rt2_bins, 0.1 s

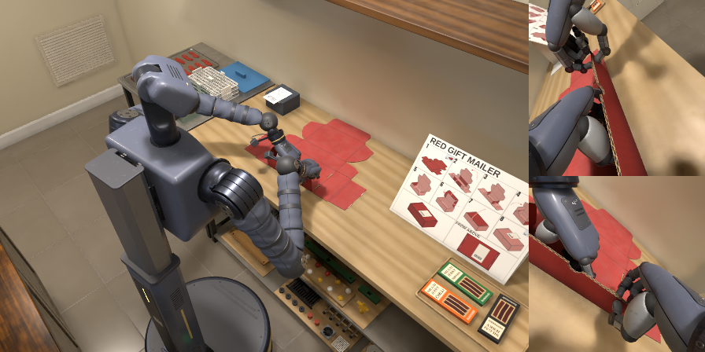R 494 -147 848, 15 0 -99, 99 -3 15, 0, tips 17 36 105, 19 55 106, 7 44 63, -10 41 57, -22 41 52. L 522 -37 799, 0 0 -100, 6 100 0, 25, tips 16 -19 107, 16 -75 107, 6 -43 74, -10 -40 66, -22 -39 59. Base. Camera -437 -774 1975, 53 48 -70, 63 -77 -5

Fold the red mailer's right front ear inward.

0 128 128 129 129 128 130 255 127 126 129 128 130 128 128 128 128 128 128 128 128 128 128 128 128 128 128 128 128 175 127 129 128 128 128 128 128 128 128 128 128 128 128 128 128 128 128 128
